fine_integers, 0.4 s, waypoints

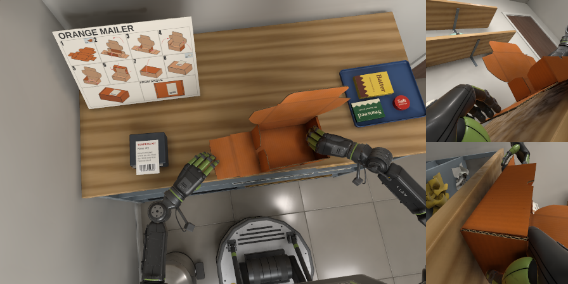R 532 -148 30, 72 13 -68, 0 98 19, 4, tips 18 41 123, 22 59 124, 5 60 124, -12 61 121, -27 61 109. L 461 236 54, 48 -63 -60, -41 45 -80, 54, tips 15 -13 124, 21 -82 125, 4 -82 125, -13 -82 121, -28 -84 109. Base. Camera 309 257 1026, 24 -4 -97, -13 -99 1
53160,-14844,2951,911,23277,2208,372,1768,4077,12287,2211,5885,12445,468,6014,12446,-1246,6090,12095,-2715,6138,10874,46078,23589,5351,-9002,24398,-12342,5413,1473,-1261,12424,2118,-8163,12524,398,-8186,12489,-1295,-8153,12148,-2802,-8372,10911,0,0,0

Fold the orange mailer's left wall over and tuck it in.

53140,-14821,2979,935,23276,2262,0,2024,7441,10318,2013,4037,11635,468,5085,11973,-1186,5831,12008,-2719,6113,10870,46293,20460,4943,-8992,24402,-12352,5430,1478,-1260,12421,2112,-8178,12506,401,-8175,12487,-1308,-8082,12120,-2793,-8378,10908,6,7,1
